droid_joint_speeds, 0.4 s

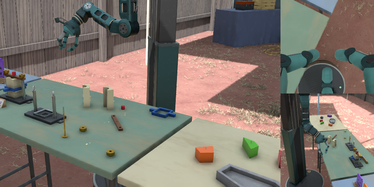R joints 44 -9 123 47 -85 95, 384 -162 190, 37 -20 -91, -73 -66 -16, 31, tips 0 -24 152, 20 12 152, -20 12 152. Torso joints 825. Base. Camera 343 1701 555, -19 -93 -32, -98 19 2

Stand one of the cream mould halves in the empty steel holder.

[-0.01, 0.00, 0.01, 0.00, 0.00, 0.00, 0.79, 0.000, 0.000, 0.000, 0.000, 0.000, 0.000, 0.000, 0.000, 0.000, 0.000, -0.003, 0.000, 0.637]
